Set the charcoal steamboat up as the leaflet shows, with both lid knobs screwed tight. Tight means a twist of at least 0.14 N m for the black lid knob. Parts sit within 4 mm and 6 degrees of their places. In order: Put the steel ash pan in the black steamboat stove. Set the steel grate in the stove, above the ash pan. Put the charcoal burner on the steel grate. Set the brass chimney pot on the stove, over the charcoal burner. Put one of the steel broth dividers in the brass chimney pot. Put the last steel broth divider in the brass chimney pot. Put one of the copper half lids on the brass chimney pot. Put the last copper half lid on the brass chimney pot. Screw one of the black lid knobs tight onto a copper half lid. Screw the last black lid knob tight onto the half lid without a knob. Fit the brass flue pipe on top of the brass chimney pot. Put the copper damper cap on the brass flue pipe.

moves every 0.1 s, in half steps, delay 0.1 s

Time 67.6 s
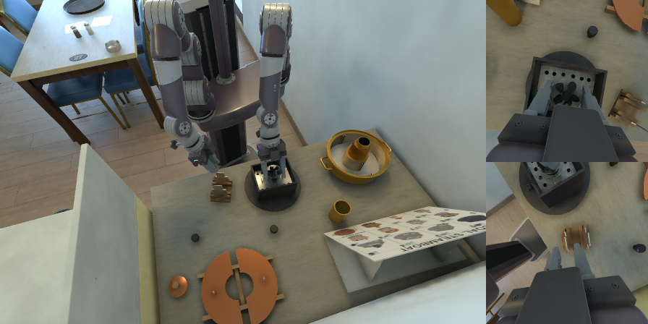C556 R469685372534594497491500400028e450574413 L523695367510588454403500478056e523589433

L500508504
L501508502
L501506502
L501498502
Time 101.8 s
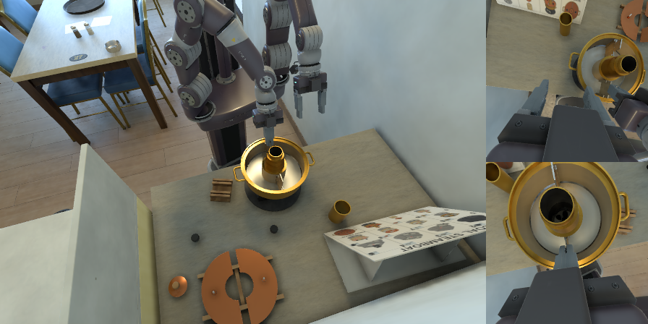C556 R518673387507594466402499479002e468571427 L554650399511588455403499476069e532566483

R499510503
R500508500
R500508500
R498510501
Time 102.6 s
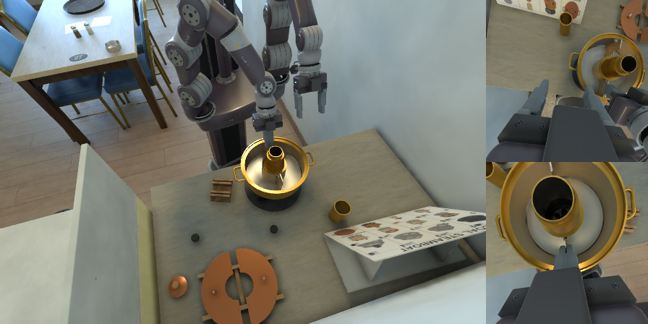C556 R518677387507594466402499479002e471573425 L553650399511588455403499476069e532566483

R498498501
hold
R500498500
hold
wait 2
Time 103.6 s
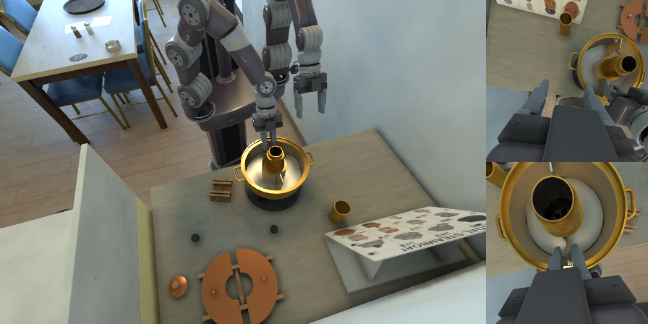C556 R517677387507594466402499479021e471573425 L554650399511588455403499476069e532566483

R500478504 L515494503500498500500
R497458504499500498500 L531490504499492498500
R496440502497498499500 L551486506497488499500
R494432485497494499500 L569480510497486499500
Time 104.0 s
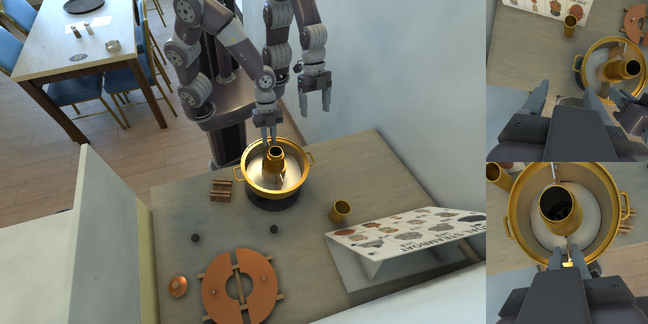C556 R517667387508593465403500477021e465570428 L562648400514588454405499470069e532566483

R493432458497492499514 L584476512496484497500
R492444430496492500500 L585478511498482496500
R489456408495492498500 L577482508498484496500
R487476396495492498500 L558486507498488496500
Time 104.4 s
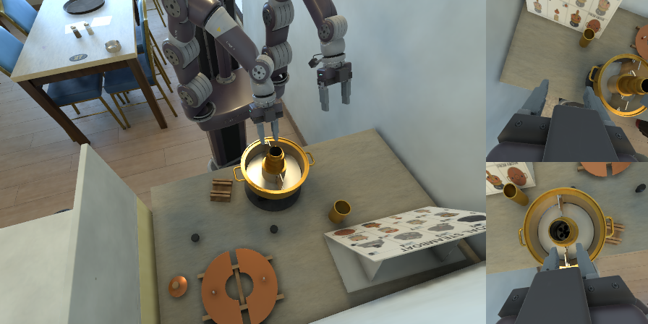C556 R516656371512593464404501471035e460569428 L579644402520587454409499459069e533566481

R484494390496492500500 L537490505499492498500
R484514390496492500500 L518494504499494498500
R485528392493494499500
R487538396493494499500 L501498502
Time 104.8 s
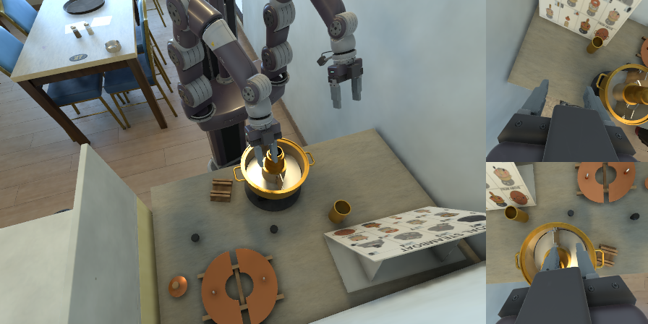C556 R513660348514592463406501465035e466571416 L583643403522586455410500456069e534566480

R487546400495494498500
R487554400495494498500
R487558405495494498500
R486560407495494498500
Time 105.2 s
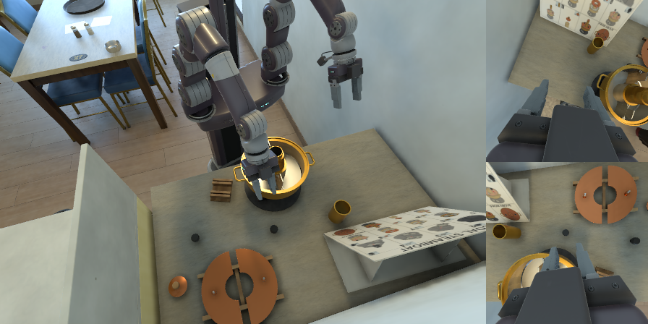C556 R512670329517591462408501461035e472579399 L583643403522586455410500456069e534566480

R486560407495494498500
R489560408495496498500
R490560410495496498500
R487562409496494500500
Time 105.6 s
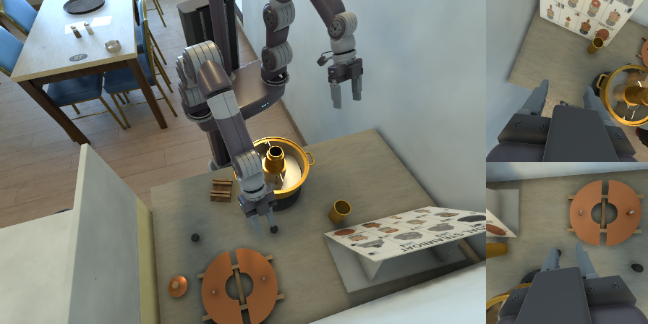C556 R509684306520590460410501457035e474592382 L583643403522586455410500456069e533566480

R487560409496494500500
R489558413495496498500
R490554419495496498500
R491542437
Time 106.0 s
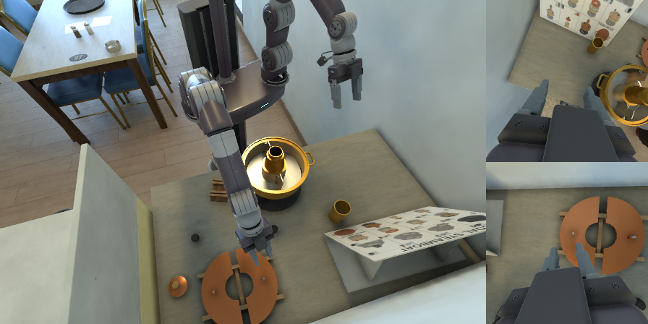C556 R508695289522589460411500454035e474609368 L583643403522586455410500456069e533566480

R495530457497498499500
R498514479
hold
hold
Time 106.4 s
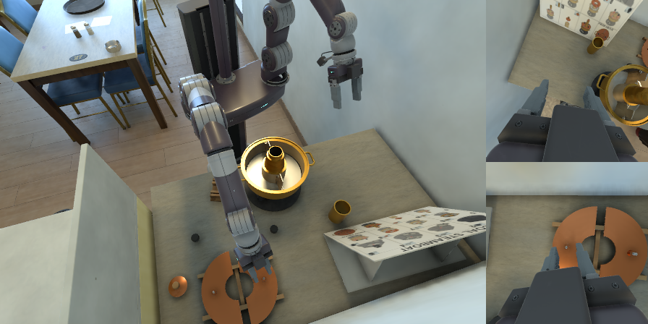C556 R507699282522588459412500453035e474617364 L583643403522586455410500456069e533566480

hold
R501502502
R502510499
R507522496
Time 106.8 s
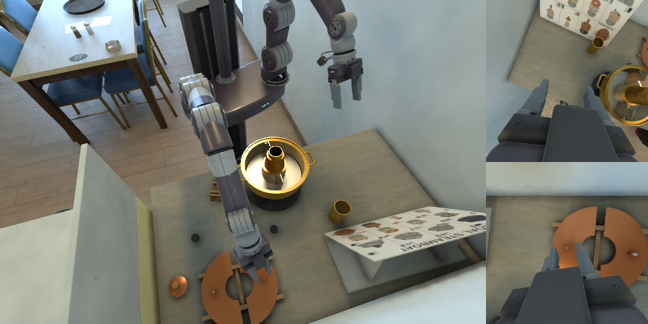C556 R507700282522588459412500453035e474618364 L583643403522586455410500456069e533566480

R510542493
R511556492497502499500
R508550493
R504532495
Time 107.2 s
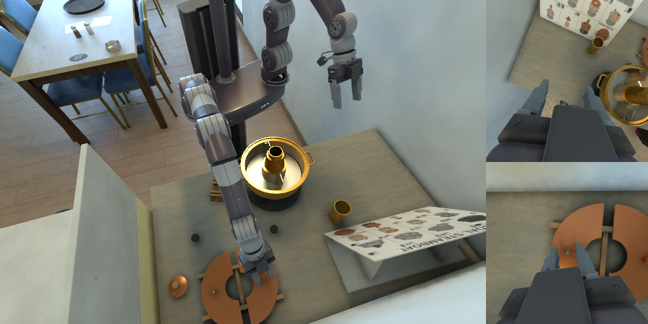C556 R510711280522588458411500454035e476627362 L583643403522586455410500456069e533566480

R502514499
hold
R499498503
R499498503500500500464
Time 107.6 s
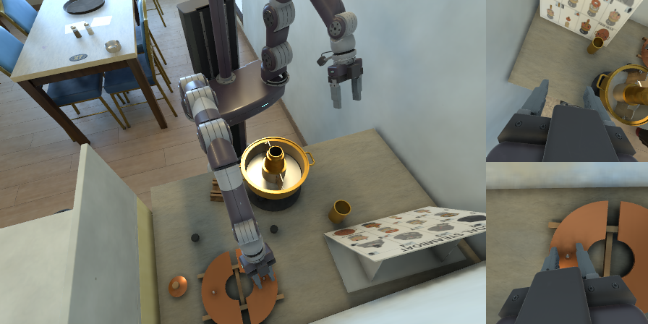C556 R510713280522588458411500454035e476629361 L583643403522586455410500456069e533566480

hold
hold
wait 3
R498484501
R499466503
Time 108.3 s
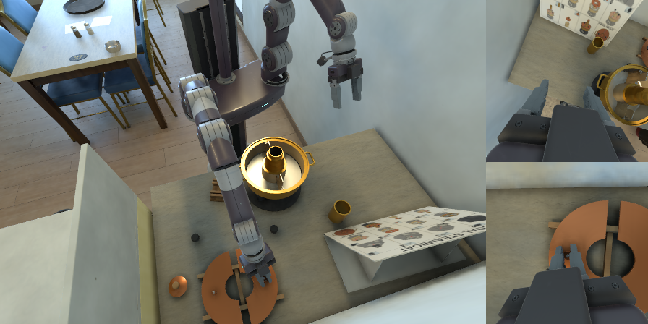C556 R510713280522588458411500454015e476628361 L583643403522586455410500456069e533566480

R502440508
R507420517 L499498503
R513402529
R518398542
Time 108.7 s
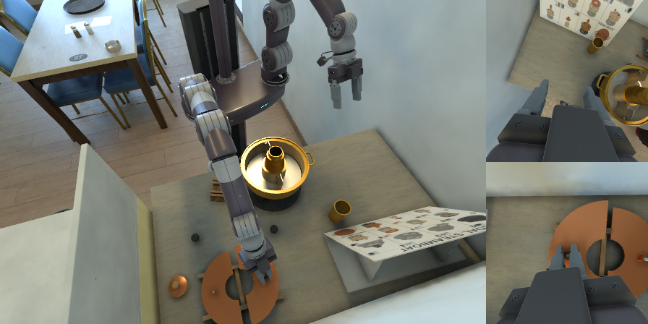C556 R511697283522588458411500454015e476616366 L583643403522586455410500456069e533566480

R522400554
R525408564
R530416572
R533424578
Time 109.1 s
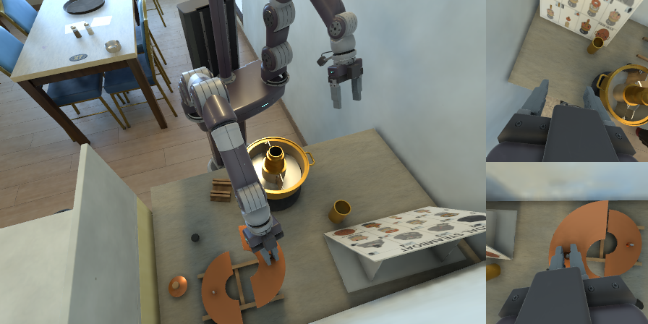C556 R517677296522588457411500454015e477598378 L583643403522586455410500456069e533566480

R534432584
R535438590
R537444594
R538450595
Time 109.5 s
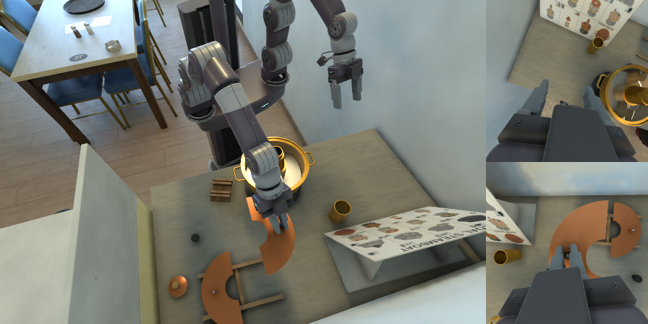C556 R524664315522588457411500454015e477585393 L583643403522586455410500456069e533566480

R536452596
R537454598
R539458597
R540460599503500501500
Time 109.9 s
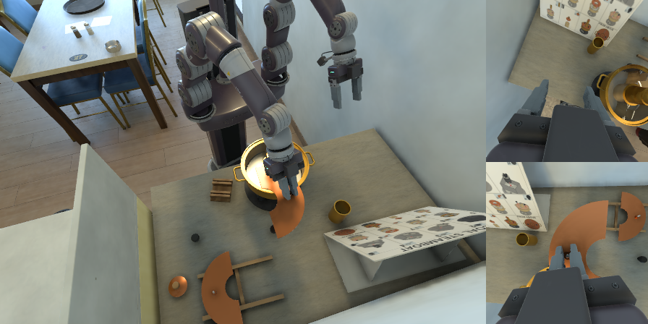C556 R532654336522588457411500454015e476577407 L583643403522586455410500456069e534566480

R539462602
R539468602
R538478600
R533490596
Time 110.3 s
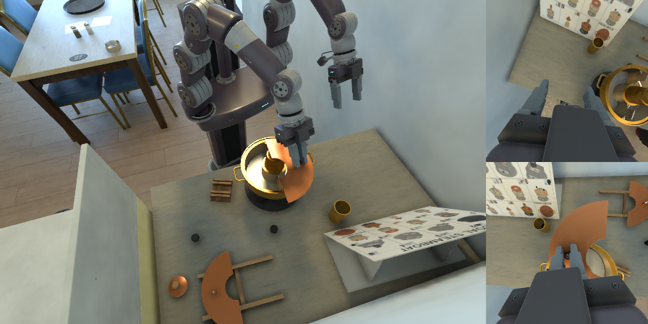C556 R540648357521588458411499454015e475573418 L583643403522586455410500456069e534566480

R525510580
R514532560
R504558541
R494578526
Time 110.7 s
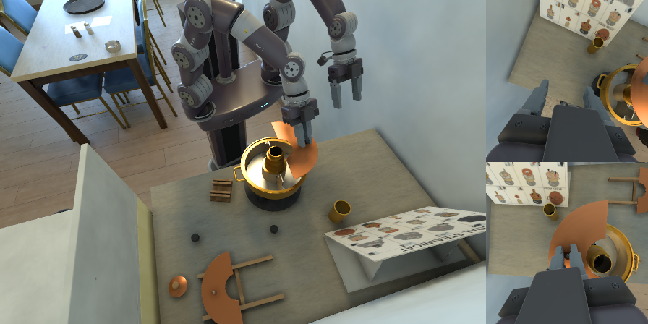C556 R544653370521588458411499454015e476573422 L583643403522586455410500456069e534566480

R489580513
R487572505
R489552501
R495534503
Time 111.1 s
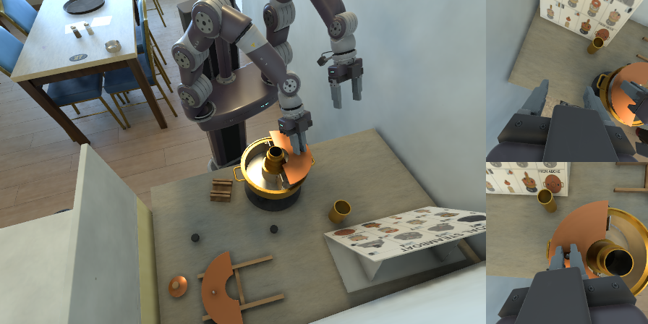C556 R542670372521588458411500454015e481577420 L583643403522586455410500456069e534566480

R498514501e512500493 Le501500502
R498502501
hold
hold
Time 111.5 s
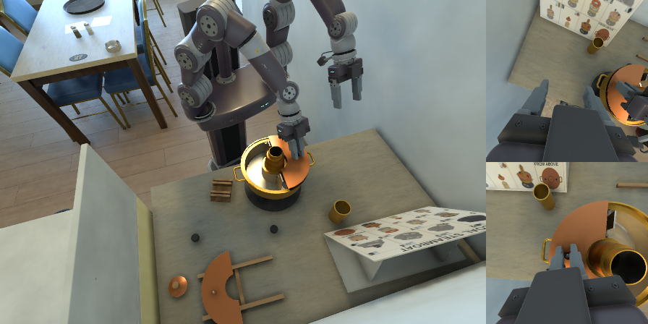C556 R542673372521588458411500454015e482577419 L583643403522586455410500456069e534566480

hold
hold
hold
R496498500
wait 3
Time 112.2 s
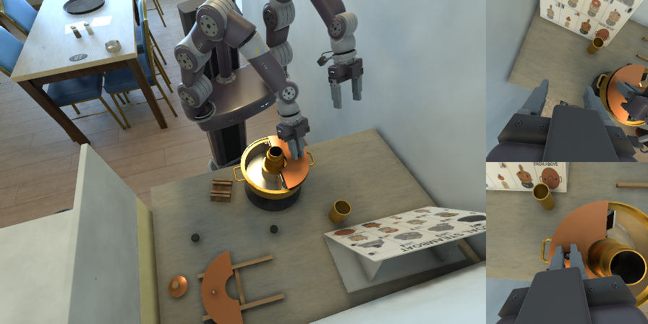C556 R541673372521588458411500454015e482577419 L583643403522586455410500456069e534566480

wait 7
R496500500500502500500
R494502501
R493504499499502498500
R495506498499502498500
